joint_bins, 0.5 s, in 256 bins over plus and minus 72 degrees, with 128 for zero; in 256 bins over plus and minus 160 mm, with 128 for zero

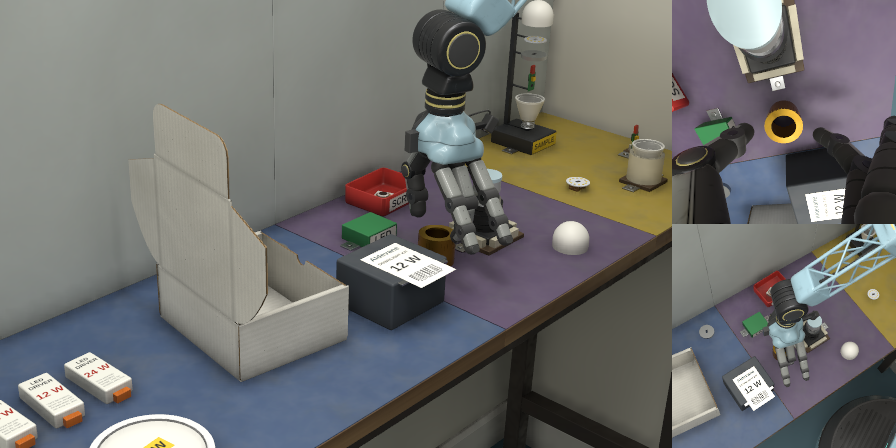R joints 44 37 59 124 -46 45 -96, 579 36 76, 0 1 -100, -78 63 0, 80, tips 0 -53 176, 30 125 157, 0 50 178, -30 125 157. Torso joints 479. Camera 198 1558 820, 30 -85 -44, -94 -34 1

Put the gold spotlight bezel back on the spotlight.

123 131 122 129 122 123 132 87 128 137 127 128 127 129 128 116 127 128 126 130 128
